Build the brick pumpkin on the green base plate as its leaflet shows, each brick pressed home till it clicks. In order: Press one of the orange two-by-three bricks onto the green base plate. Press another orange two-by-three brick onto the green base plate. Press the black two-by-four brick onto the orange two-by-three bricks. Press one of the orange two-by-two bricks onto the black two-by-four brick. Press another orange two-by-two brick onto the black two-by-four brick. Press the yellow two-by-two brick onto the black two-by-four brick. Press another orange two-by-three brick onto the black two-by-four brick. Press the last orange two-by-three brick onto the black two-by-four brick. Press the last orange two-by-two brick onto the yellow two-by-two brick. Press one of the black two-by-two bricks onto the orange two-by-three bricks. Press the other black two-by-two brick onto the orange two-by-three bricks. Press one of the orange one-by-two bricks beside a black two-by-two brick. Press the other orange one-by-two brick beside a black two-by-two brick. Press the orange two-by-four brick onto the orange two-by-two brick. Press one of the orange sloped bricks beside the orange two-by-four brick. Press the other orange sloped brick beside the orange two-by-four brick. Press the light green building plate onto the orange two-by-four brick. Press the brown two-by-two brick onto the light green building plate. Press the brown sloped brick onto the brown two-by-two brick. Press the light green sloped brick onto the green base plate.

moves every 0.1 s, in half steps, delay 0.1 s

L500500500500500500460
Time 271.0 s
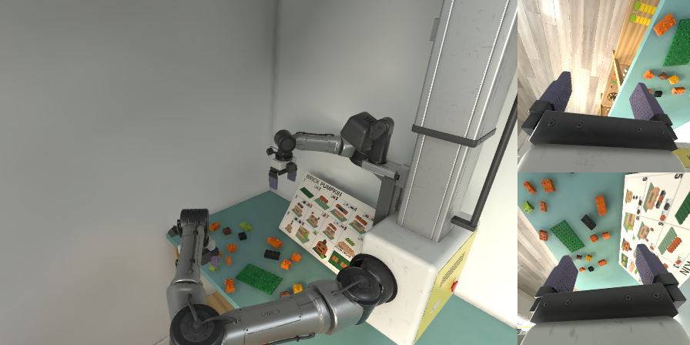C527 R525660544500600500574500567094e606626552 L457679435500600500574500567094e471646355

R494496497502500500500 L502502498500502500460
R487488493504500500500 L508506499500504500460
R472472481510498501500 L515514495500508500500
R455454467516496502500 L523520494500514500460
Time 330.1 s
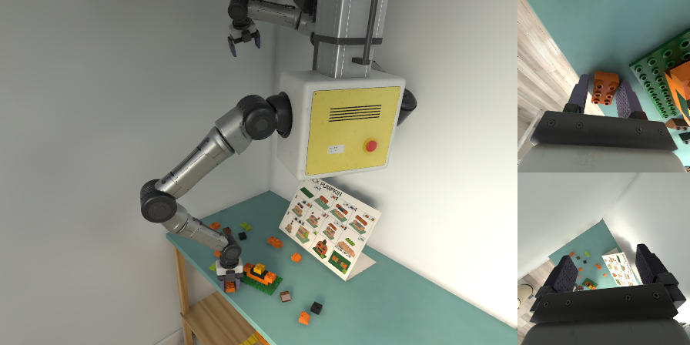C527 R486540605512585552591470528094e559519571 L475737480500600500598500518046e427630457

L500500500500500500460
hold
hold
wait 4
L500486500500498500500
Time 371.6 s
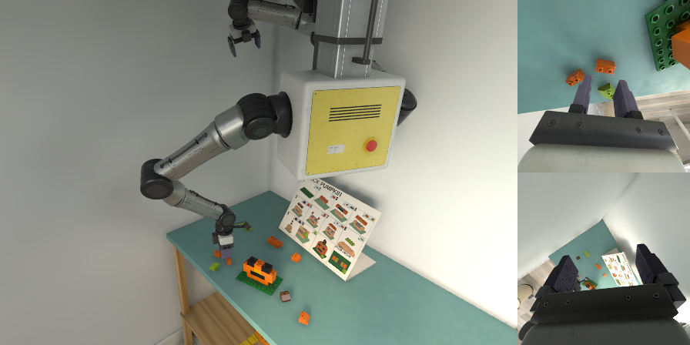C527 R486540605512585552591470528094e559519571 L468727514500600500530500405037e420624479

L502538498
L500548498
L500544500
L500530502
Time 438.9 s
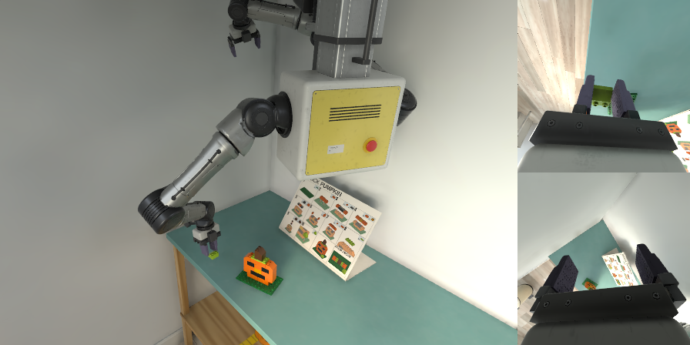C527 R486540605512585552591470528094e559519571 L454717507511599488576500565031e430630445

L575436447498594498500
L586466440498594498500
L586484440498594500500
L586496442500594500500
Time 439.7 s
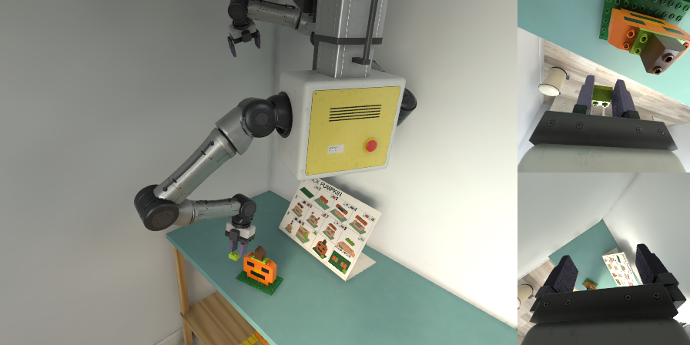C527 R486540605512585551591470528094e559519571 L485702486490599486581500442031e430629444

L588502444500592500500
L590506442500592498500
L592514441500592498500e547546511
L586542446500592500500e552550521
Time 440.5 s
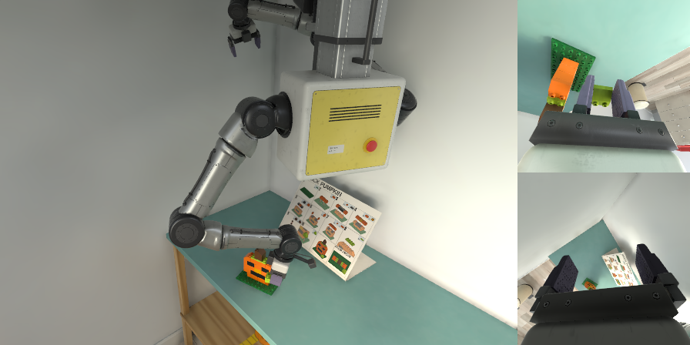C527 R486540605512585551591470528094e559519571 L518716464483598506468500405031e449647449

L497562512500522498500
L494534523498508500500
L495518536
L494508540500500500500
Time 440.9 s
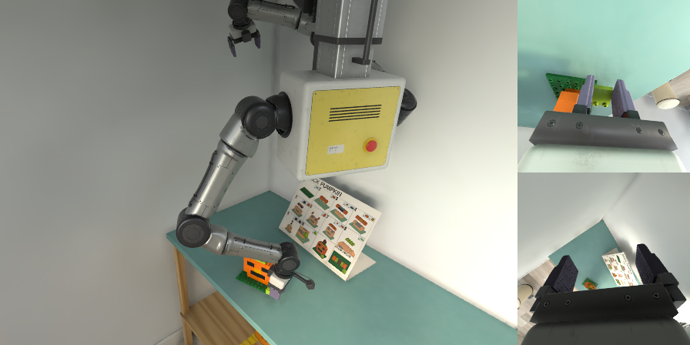C527 R486540605512585551591470528094e559519571 L519730466485599509448500415031e452650454

L495506530
hold
L499500506
hold
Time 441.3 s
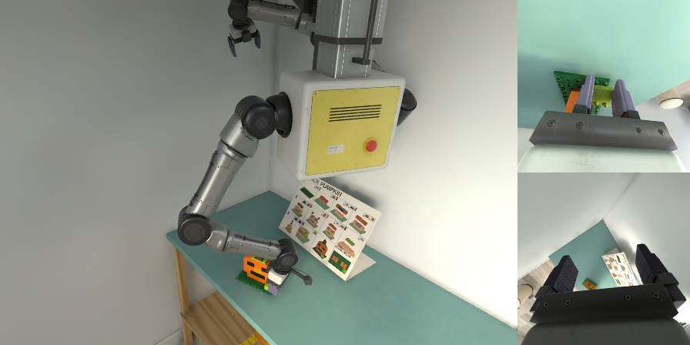C527 R486540605512585552591470528094e559519571 L518732472485599509448500415031e452651457

L500500500
hold
hold
hold
L498504502
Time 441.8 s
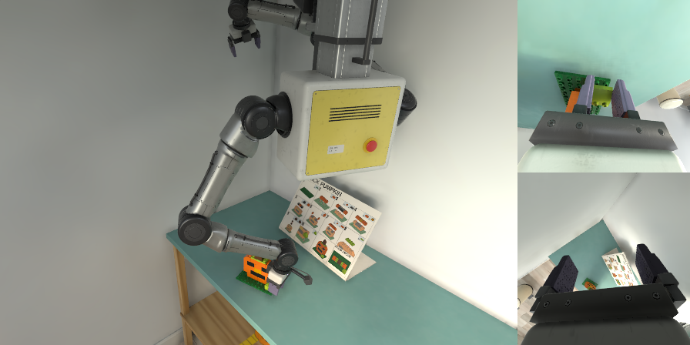C527 R486540605512585551591470528094e559519571 L518732472485599509448500415031e452651457

L497510506500498500500
L499510506
L500508504
L500506502
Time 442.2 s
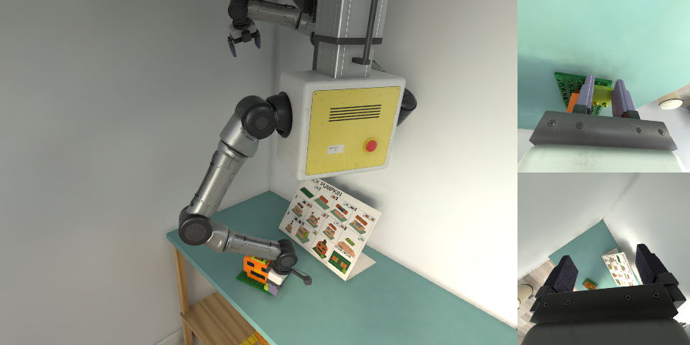C527 R486540605512585552591470528094e559519571 L518733473485599509449500414031e452651458

L498506502
L500508500
L500512500
L500514500500500498500
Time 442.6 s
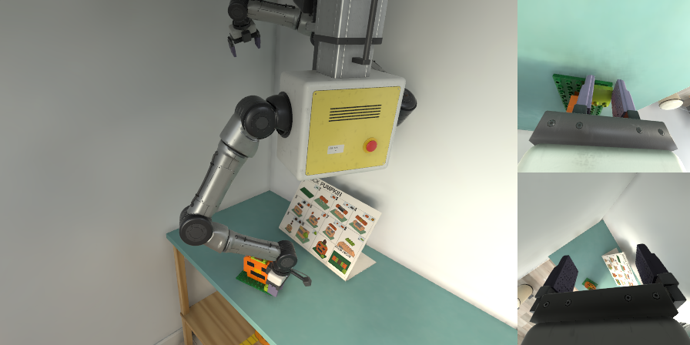C527 R486540605512585552591470528094e559519571 L517735473485599509449500414031e453651458

L500516500498500496500
L500514500
hold
hold
L500506500498500498510
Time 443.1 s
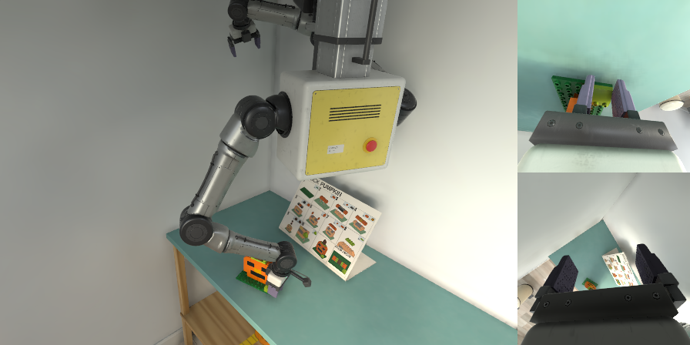C527 R486540605512585551591470528094e559519571 L518736473486599509449500414031e453651458

L500502500498500498508
L500500500
hold
hold
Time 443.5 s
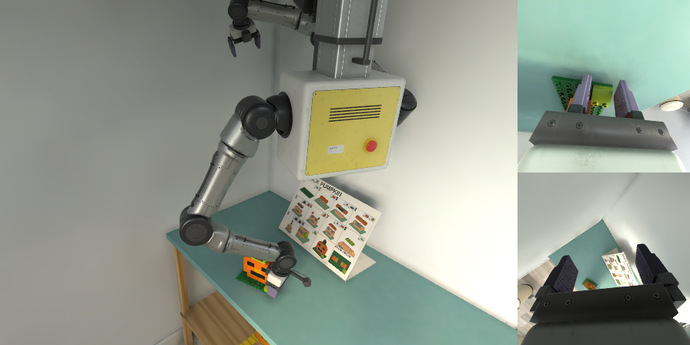C527 R486540605512585551591470528094e559519571 L518736473486599508449500414039e453651458

hold
hold
L511486491
L524466482e502500496
L538432465496500496500
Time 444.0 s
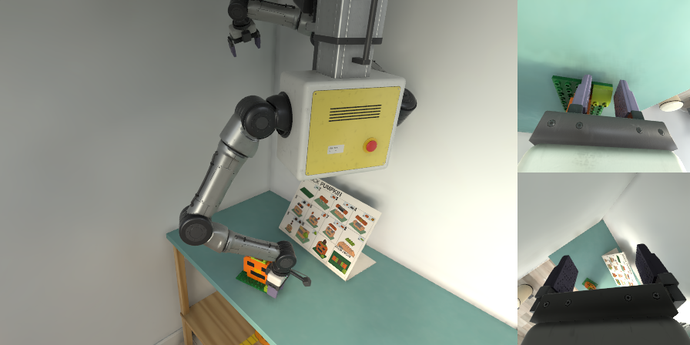C527 R486540605512585552591470528094e559519571 L518735473487599508449500414039e453651458

L540404456495500491516
L539386448491500487500
L535386447490500483531
L528410461491500485500
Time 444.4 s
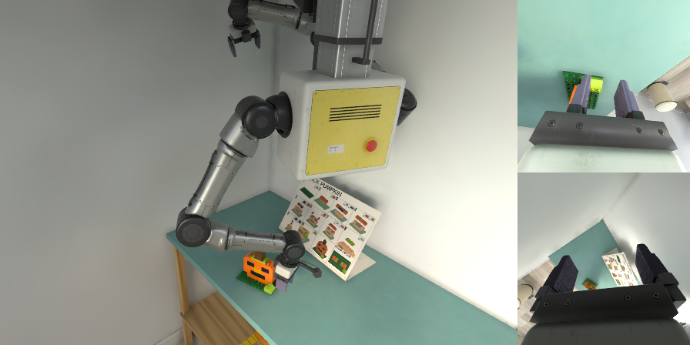C527 R486540605512585551591470528094e559519571 L526717465492600504449500414045e451649453

L517440473495500489500
L509472487
hold
hold
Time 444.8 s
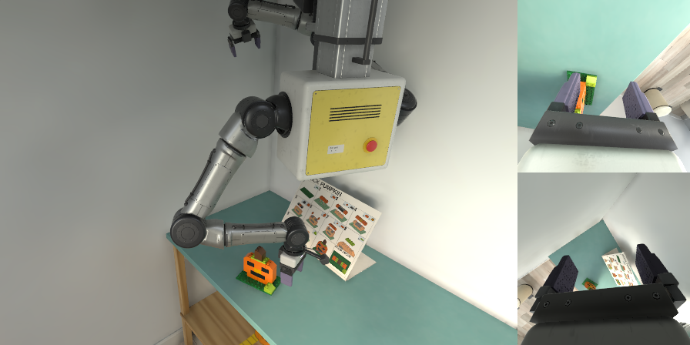C527 R486540605512585551591470528094e559519571 L530703459500600500449500414070e449647449

hold
hold
hold
hold
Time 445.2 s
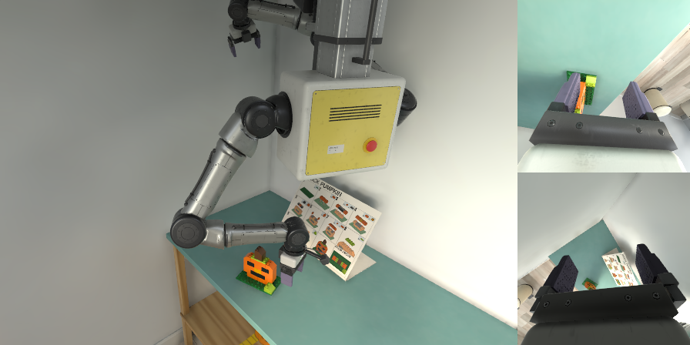C527 R486540605512585551591470528094e559519571 L530703458500600500449500414070e449647449

hold
hold
hold
hold
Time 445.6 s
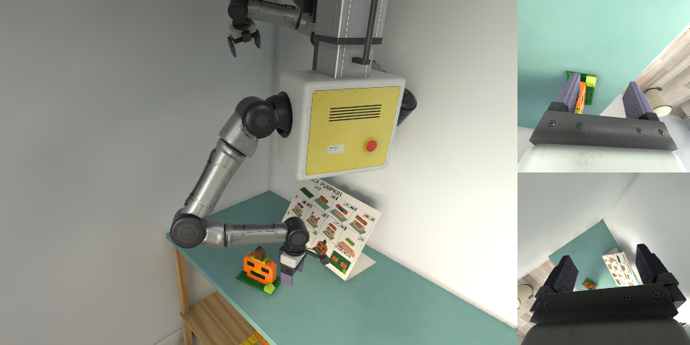C527 R486540605512585552591470528094e559519571 L530703458500600500449500414070e449647449

done
